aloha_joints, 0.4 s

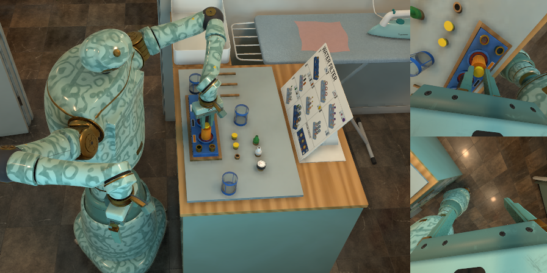R joints 27 129 -9 112 164 -109 46, 306 -456 1232, 1 0 -100, 0 -100 0, 110. L joints 113 39 -113 125 120 -87 58, 375 149 1011, 0 0 -100, -76 -65 0, 23. Torso joints 354. Base. Camera 673 -1069 2427, -15 62 -77, 96 27 3
[1.981, 0.686, -1.964, 2.177, 2.102, -1.524, 1.010, 0.21, 0.470, 2.246, -0.166, 1.949, 2.857, -1.901, 0.805, 1.00, 0.354, 0.000, 0.000, 0.000]

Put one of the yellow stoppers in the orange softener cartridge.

[1.966, 0.685, -1.969, 2.177, 2.080, -1.516, 1.011, 0.18, 0.470, 2.246, -0.165, 1.948, 2.857, -1.901, 0.805, 1.00, 0.354, 0.000, 0.000, 0.000]
